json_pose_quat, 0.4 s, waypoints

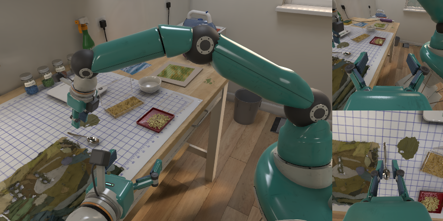R 691 -395 76, 32 -26 -91, -62 -78 1, 22. L 531 -131 143, -49 -85 -18, -87 50 0, 96. Camera 523 220 527, -14 -79 -60, -98 21 -4
{"right": {"position": [0.691, -0.395, 0.076], "rotation": [0.074, 0.923, -0.321, 0.199], "gripper": 0.022}, "left": {"position": [0.531, -0.131, 0.143], "rotation": [0.556, 0.385, -0.663, 0.321], "gripper": 0.096}}

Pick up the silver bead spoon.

{"right": {"position": [0.698, -0.392, 0.075], "rotation": [0.072, 0.927, -0.307, 0.203]}, "left": {"rotation": [0.557, 0.384, -0.663, 0.321]}}
